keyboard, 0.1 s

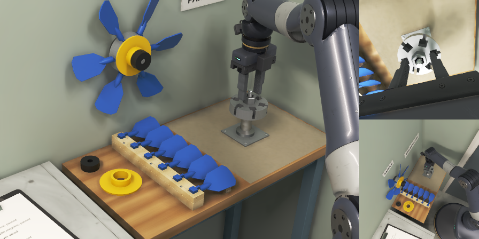R 212 706 1320, 1 100 0, 77 -1 64, 45. Base. Camera 831, 3 52 86, 100 -5 0

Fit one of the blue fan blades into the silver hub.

> a3 r7 s7 e3 x3
